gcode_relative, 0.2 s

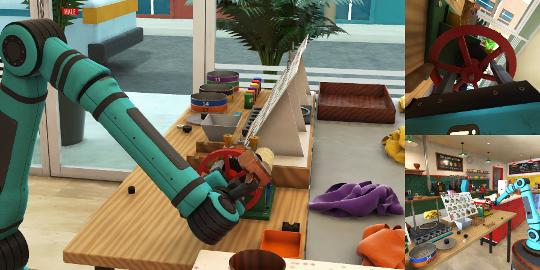R 680 -20 890, 7 100 0, -58 4 81, 76. Base. Camera 774 -1352 1414, -11 95 -30, 99 12 1

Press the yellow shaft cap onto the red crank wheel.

G4 P0
